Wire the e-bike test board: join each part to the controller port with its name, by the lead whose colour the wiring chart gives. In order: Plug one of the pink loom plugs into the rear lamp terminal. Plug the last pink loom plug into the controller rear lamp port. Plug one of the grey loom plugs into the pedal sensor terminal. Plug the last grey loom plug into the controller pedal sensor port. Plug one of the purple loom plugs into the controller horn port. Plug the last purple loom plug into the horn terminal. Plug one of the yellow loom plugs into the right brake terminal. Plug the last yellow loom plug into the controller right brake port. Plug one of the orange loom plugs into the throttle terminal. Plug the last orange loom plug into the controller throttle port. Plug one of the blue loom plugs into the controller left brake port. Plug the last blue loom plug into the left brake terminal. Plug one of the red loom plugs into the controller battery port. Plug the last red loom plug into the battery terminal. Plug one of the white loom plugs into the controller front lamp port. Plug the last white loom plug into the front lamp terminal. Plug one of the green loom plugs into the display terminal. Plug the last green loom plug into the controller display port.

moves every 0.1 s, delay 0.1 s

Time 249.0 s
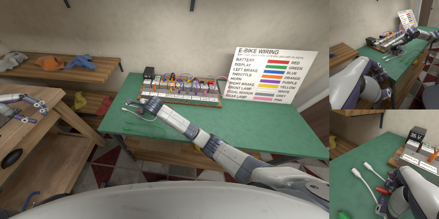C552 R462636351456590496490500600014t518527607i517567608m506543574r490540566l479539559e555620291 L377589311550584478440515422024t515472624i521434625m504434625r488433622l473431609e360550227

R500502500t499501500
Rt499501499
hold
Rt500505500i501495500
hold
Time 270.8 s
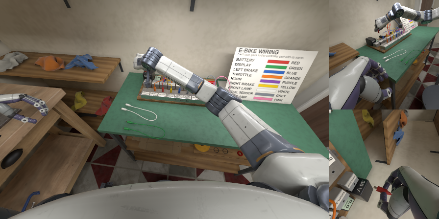C552 R472593405521559578403501526000t518536606i519556608m507545563r490543556l478542551e552579321 L377589311550584478440515422024t515472624i521434625m504434625r488433622l473431609e360550227

R499548522507500499500
R501547509504500500500
R502538504
R500522501
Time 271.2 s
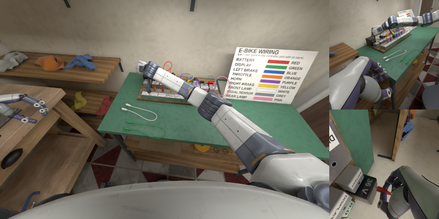C552 R471608413523551583404500526000t518536606i519556608m507545563r490543556l478542551e548586318 L377589311550584478440515422024t515472624i521434625m504434625r488433622l473431609e360550227

hold
hold
hold
hold
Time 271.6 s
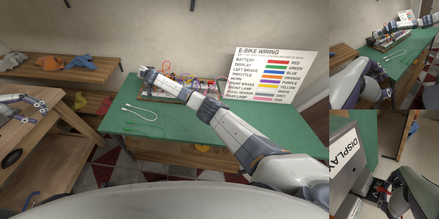C552 R471612414523550583403500526000t518536606i519557608m507545563r490543556l478542551e548587317 L377589311550584478440515421024t515472624i521434625m504434625r488433622l473431609e360550227

hold
R501501500
hold
hold
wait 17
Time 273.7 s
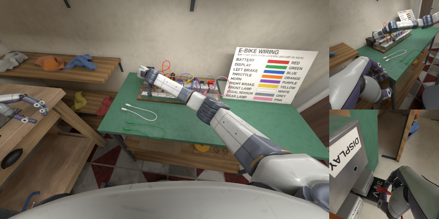C552 R471612414523550583403500526000t518536606i519557608m507545563r490543556l478542551e548587317 L377589311550584478440515422024t515472624i521434625m504434625r488433622l473431609e360550227

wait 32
R501503501501500502500
R502505502502500505500t501517490i504481487
R502506502
R501505501
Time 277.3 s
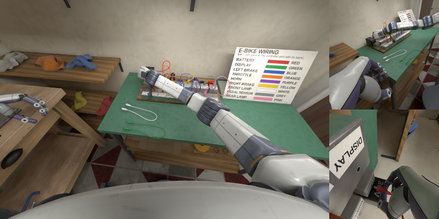C552 R471614414521550584404495526000t518536606i519556608m507545563r490543556l478542551e549589316 L377589311550584478440515422024t515472624i521434625m504434625r488433622l473431609e360550227

R500504501500500501500
R500505500
R500504500
R500504500
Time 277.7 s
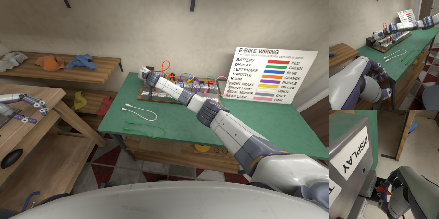C552 R471615414520550584404494526000t518536606i519557608m507545563r490543556l478542551e549590316 L377589311550584478440515422024t515472624i521434625m504434625r488433622l473431609e360550228

hold
hold
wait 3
R500504499
R500506499t502518490i504481486
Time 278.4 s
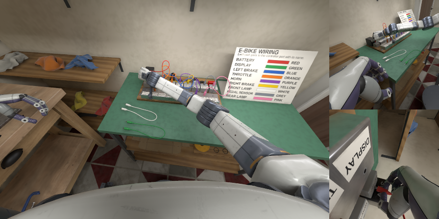C552 R471615414520550584404494526000t518536606i519557608m507545563r490543556l478542551e548590316 L377589311550584478440515422024t515472624i521434625m504434625r488433622l473431609e360550228

R499508498
R499509497
R499510497
R500510498
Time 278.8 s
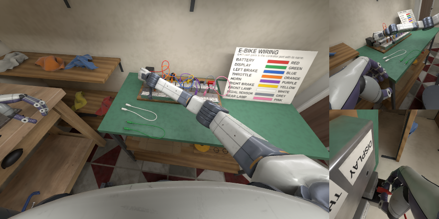C552 R471616414520550585404494526000t516536606i519557608m507545563r490543556l478542551e548591316 L377589311550584478440515422024t515472624i521434625m504434625r488433622l473431609e360550228

R501510499
R502510499
R502511499
hold
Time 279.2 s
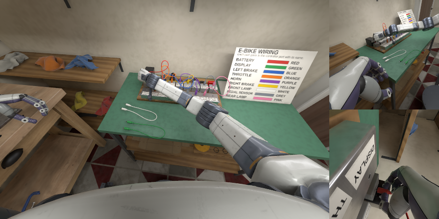C552 R470617413519549585404494526000t515536606i518557608m507545563r490543556l478542551e548592316 L377589311550584478440515422024t515472624i521434625m504434625r488433622l473431609e360550228

R502512500
Rt506518490
R503512500
R503512501
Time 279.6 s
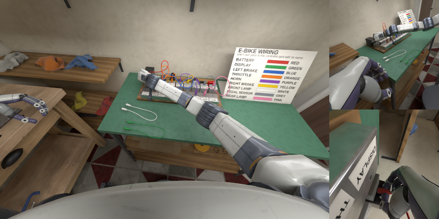C552 R470617413519549585404494526000t514536606i518557608m507545563r490543556l478542551e548592315 L377589311550584478440515422024t515472624i521434625m504434625r488433622l473431609e360550228

R502510501
R502510500
R502511500
hold
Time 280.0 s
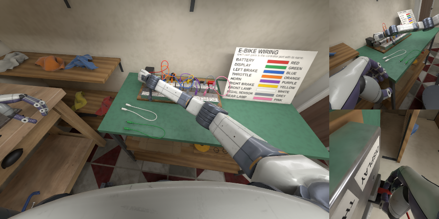C552 R470618413519549585404494526000t515536606i518557608m507545563r490543556l478542551e548592315 L377589311550584478440515422024t515472624i521434625m504434625r488433622l473431609e360550228

hold
R502508501t507518489
R502506501
R502503500
R502501500
R502498500
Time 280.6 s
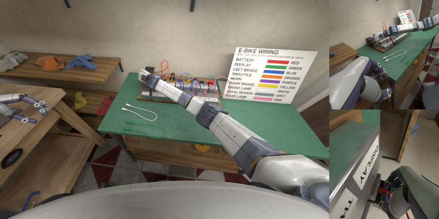C552 R471618413520550584404494526001t516536606i519557608m507545563r490543556l478542551e548592315 L377589311550584478440515422024t515472624i521434625m504434625r488433622l473431609e360550228

R502497500
R501497499
R501497499
hold
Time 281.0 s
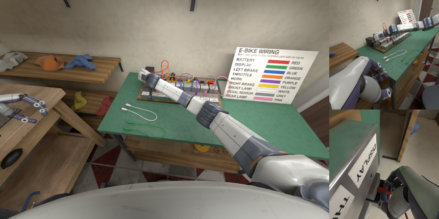C552 R471617413520550584404495526001t518535606i519557608m507545563r490543556l478542551e548592315 L377589311550584478440515421024t515472624i521434625m504434625r488433622l473431609e360550227

hold
R500499499
hold
hold
hold
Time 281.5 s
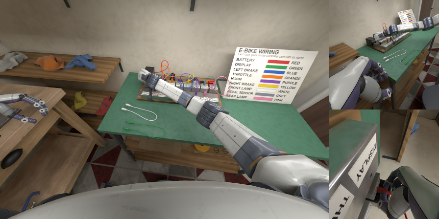C552 R471617413520550584404495526001t518535606i519557608m507545563r490543556l478542551e548592315 L377589311550584478440515421024t515472624i521434625m504434625r488433622l473431609e360550227

Rt502512494i502488492 L506500506500502500500
R500499498t500502499i500497499 L512501514500504500500
R499496490t500498500i499501500 L521501524500506500500
R497489482499500501500t499496500i497503499 L526502530500508500500
R496472477496501505500t500493501i499509499m500499502r500499501l500499501 L530501534500509500500
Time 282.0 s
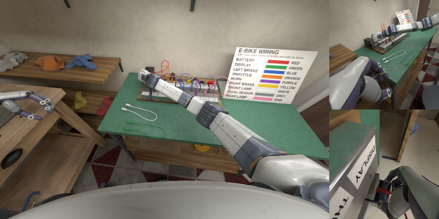C552 R471616411520550584404494526003t518534606i519558609m507545563r490543556l478542551e550593315 L382590317549584475436515425024t515472624i521434625m504434625r488433622l473431609e360552236

R495460476493502509500i498509499m500499505r500499502l500500503 L529501533500508500500
R494455472489504514500t500496500i499505500m500500506r500498506l500499504 L524501528500506500500
R493459466486505518500m500500506r500499504l501497504 L518501521500504500500
R493469460483507520500m500500505r500497504l501498504 L510500512
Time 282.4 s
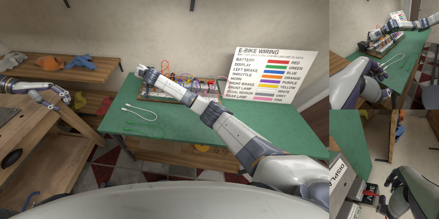C552 R468602400515561578406484531013t518528607i518567608m507545568r490541560l478541555e553592315 L392590329546583470428515432024t515472624i521434625m504434625r488433622l473431609e361555250

R493479457482508520500m500499505r500498504l501499504 L504499504
R492487454481510519500
R492492454481511518500
R492497456481513517500r500501501e487516488
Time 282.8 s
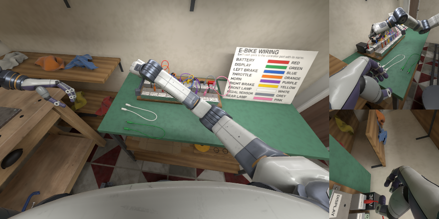C552 R465595383504580560417470546013t518527606i518566608m507544574r490539564l479539559e551598311 L394590331546583469428515433024t515472624i521434625m504434625r488433622l473431609e361555251

R492500459481515516500r500501501e489511491
R491504462481517516500r500501501e493505496
R491507465482517515500e496501499
R491511470483518514500e498499501
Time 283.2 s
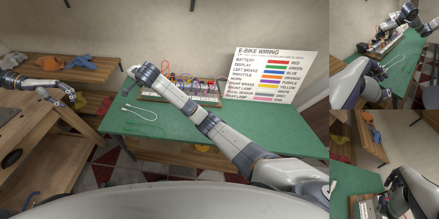C552 R462596367494592538435467569013t518527606i518566608m507544574r490540566l479539559e548601309 L394590331546583469428515432024t515472624i521434625m504434625r488433622l473431609e361555251

R491513474484519514500e497499501
R490517478485520514500e497499500
R490519481485521514500e497499500
R490522484486521514500e496499499
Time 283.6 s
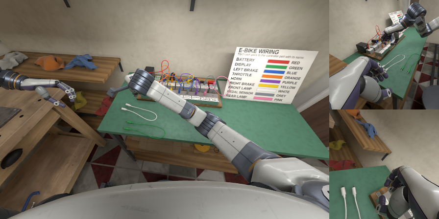C552 R458601356484596521461474588013t518527606i518566608m507544574r490540566l479539559e547601309 L394590331546583470428515433024t515472624i521434625m504434625r488433622l473431609e361555251

R490523487487521514500e496500499
R490523488488522514500e496500499
R490521488488522514500e495500500
R491517488489520513500e495497502
